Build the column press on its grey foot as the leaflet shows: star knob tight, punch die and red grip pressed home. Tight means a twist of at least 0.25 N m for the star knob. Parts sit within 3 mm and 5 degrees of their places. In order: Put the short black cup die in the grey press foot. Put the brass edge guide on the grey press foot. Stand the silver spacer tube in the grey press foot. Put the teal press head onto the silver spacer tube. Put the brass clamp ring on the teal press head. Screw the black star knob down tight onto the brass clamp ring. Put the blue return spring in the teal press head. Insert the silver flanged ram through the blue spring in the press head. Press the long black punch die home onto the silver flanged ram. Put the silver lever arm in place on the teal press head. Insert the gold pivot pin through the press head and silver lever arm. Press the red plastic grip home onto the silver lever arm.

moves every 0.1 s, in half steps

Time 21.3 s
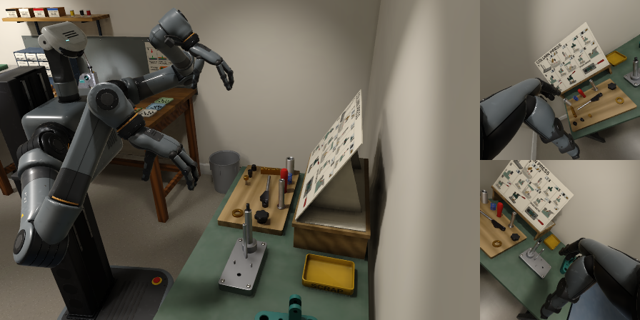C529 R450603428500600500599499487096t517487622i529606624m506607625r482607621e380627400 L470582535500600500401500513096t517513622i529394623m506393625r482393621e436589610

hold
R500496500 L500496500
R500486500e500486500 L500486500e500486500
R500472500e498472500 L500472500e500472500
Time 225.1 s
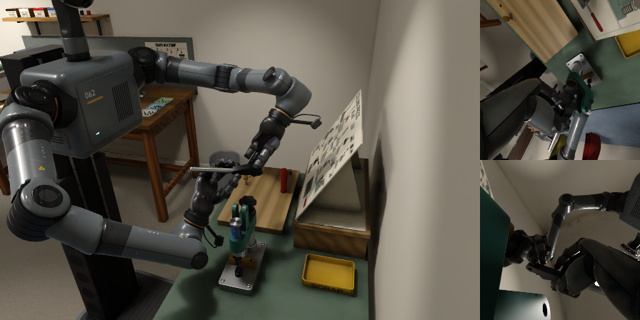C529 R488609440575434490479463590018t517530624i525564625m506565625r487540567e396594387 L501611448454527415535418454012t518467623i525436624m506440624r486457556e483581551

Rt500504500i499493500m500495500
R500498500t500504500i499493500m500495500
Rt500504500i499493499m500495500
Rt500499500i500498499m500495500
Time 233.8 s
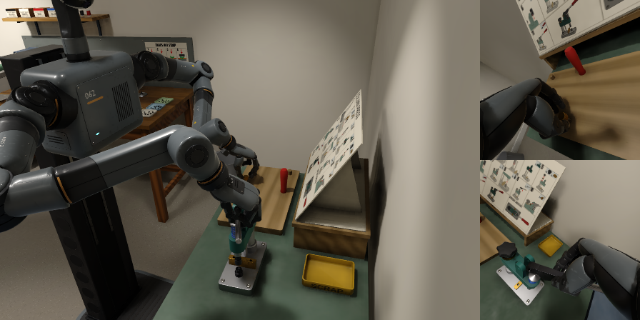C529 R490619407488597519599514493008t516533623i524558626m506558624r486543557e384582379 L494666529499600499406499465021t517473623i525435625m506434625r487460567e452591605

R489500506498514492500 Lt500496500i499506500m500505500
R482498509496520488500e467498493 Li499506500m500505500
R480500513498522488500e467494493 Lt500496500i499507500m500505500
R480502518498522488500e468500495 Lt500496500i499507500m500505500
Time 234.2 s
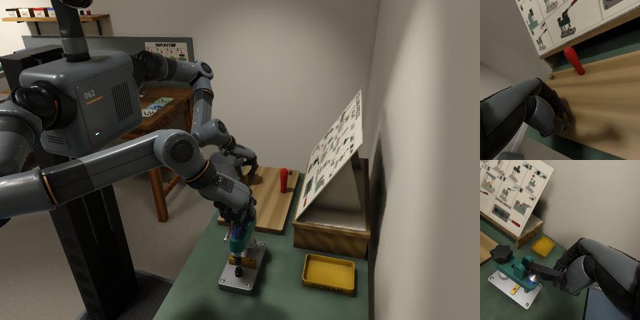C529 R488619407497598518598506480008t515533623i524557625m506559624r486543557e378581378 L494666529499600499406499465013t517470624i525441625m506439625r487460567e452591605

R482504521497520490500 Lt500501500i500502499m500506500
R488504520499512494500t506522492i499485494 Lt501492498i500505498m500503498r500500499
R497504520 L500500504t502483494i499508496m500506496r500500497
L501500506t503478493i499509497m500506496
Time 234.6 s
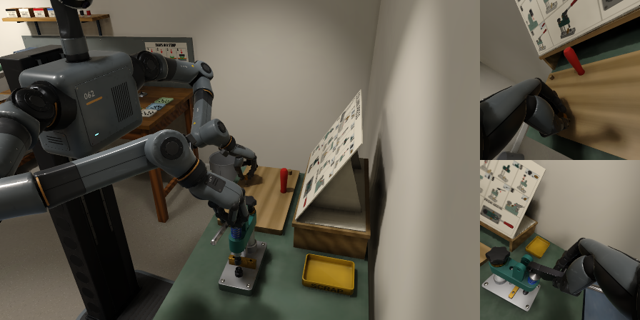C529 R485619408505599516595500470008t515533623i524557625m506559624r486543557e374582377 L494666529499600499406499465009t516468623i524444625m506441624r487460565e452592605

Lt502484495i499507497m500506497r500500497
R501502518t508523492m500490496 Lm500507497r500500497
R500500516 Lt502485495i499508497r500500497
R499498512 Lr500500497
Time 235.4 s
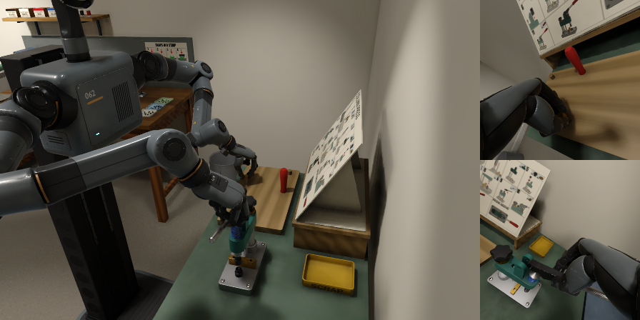C529 R485618407499598518598505479008t518532624i524558625m506557624r486543557e375580377 L494666530499600499406499465008t517468623i524444625m506441624r487459558e452591605

R508490485502478512500 L500500500t502480493i499510496
R508492489504478512500 L499500498m500510495r500499499
R505494493503484510500
R504496498503490505500 L500500500r500499499
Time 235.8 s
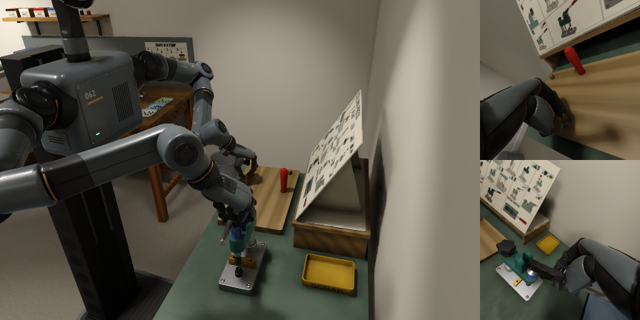C529 R487617404488597520599513492008t518532624i524558625m506557624r486543557e379579377 L494667529499600499406499465008t516467623i524444625m506441624r487458557e452592605

R500498500501494502500
hold
hold
Rt504524491m500493496
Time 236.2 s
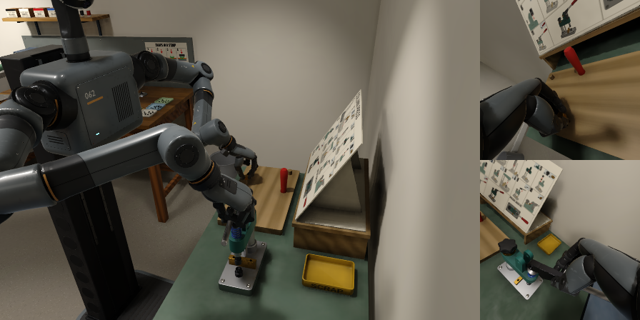C529 R486617404488597520599514494008t518532624i524558626m506557624r486543557e380579377 L494667529499600499406499465008t516467623i524444625m506441624r486457556e452592605

R501498502 L499498503
hold
hold
R504498507493496504500
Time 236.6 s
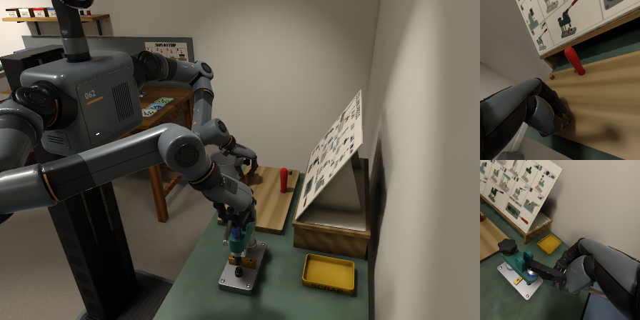C529 R487617404487597519599514494008t517533624i524558625m506557624r486543557e380579377 L494666529499600499406499465008t516467623i524444625m506441624r486457556e452592605

R508500514488494504500
R508502514492496502500
R506504511496498502500
R506504508 Lt504480492
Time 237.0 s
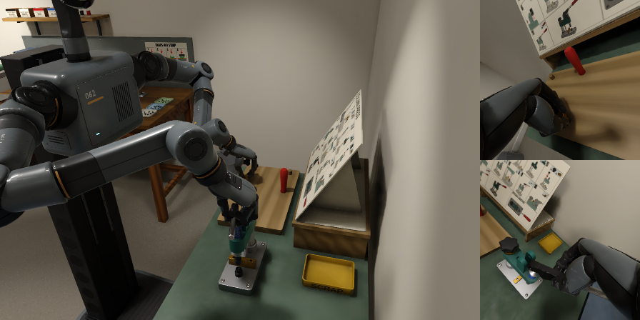C529 R488618407485598514599516496008t517533624i524558625m506557624r486543557e384579378 L494666529499600499406499465008t516467623i524444625m506441624r486457556e452591605

R509502504
R512502501
R511502503
R502500504498506496500
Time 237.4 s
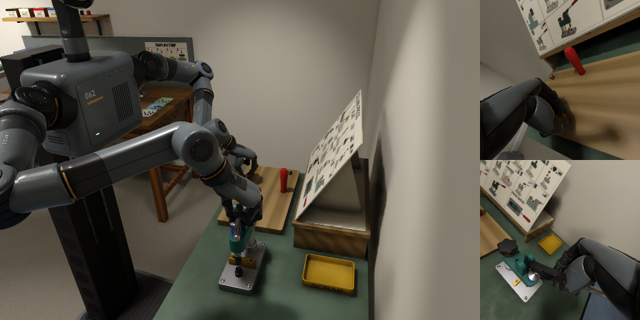C529 R491619407485598514599516496008t517533624i524557625m506557624r486543557e386580379 L494666529499600499406499465008t517467623i524444625m506441624r486457556e452591605

R491498505498514492500
R481498508496520488500
R479500511495522487500
R481502515498522488500
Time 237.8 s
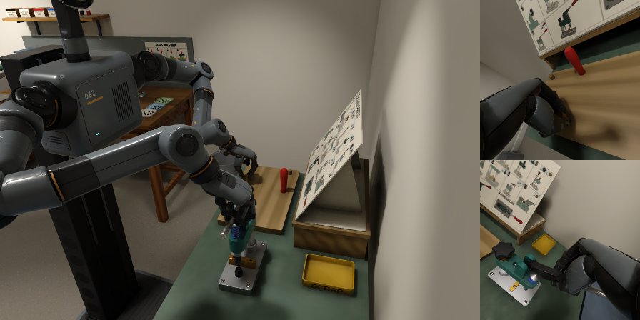C529 R488619408494599512598508483008t517533624i524558625m506558624r486543557e381581378 L494666529499600499406499465008t517467623i524444625m506441624r486457556e452591605

R484502513499520489500
R490500507499512494500
hold
hold
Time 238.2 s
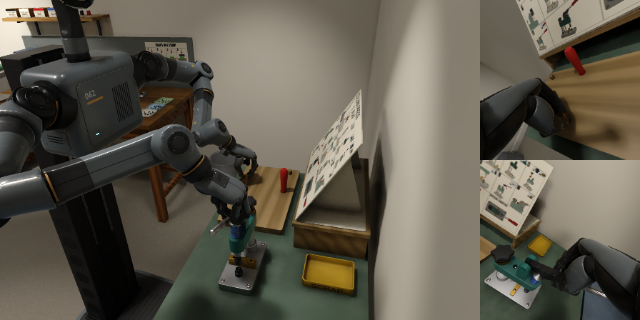C529 R486619410500599512596503473008t517533624i524558625m506557624r486543557e377582378 L494666529499600499406499465008t517467623i524444625m506441624r486457556e452591605

hold
R499498503 L498494501
R500500504 L498484501
R499502507 L499470498500500496500
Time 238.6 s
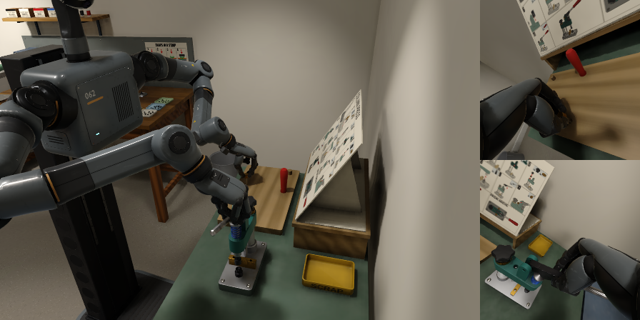C529 R486620411500599512596503474008t517533624i524558625m506557624r486543557e378582378 L494664529500600499406500465008t517467623i524444625m506441624r486457556e452591605

R499504507500502500500 L501458493498502492500t502480493e505478504
R500504509 L501456486497506486500
R500504509501502497500 L503458476495508478500
R501502506m500493497 L503470464494510472500
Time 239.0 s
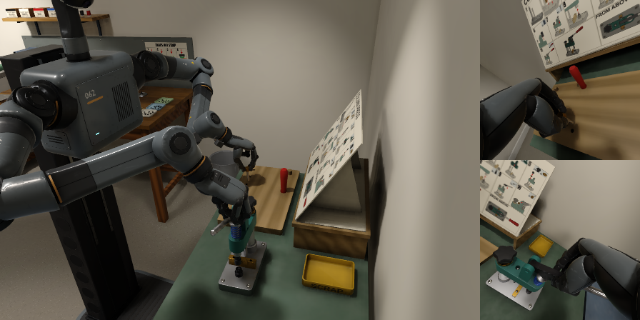C529 R486621412501599512596502472008t517533624i524558625m506557624r486543557e378583378 L495656526510599497406509468008t516467623i524444625m506441624r486457556e452588606

R500500504 L503480455491514466500
L503488451490514465500
L502492449490514465500
L496494446490516465500
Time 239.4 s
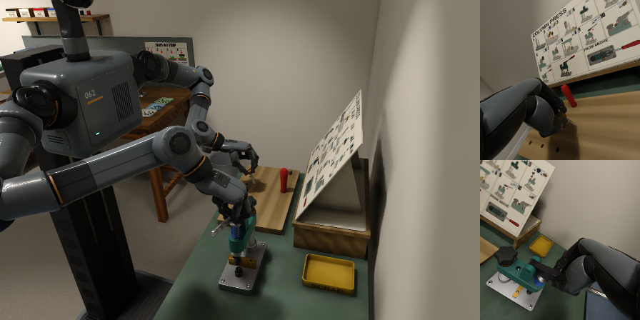C529 R487621413502599512596502472008t517533624i524558625m506557624r486543557e378583378 L497652514537592487408533477008t516467623i524444625m506441624r486457556e452596602

L489492442488516465500
L480490438488516465500e504540470
L471488434488516465500e506542465
L459480429488516465500e504548457
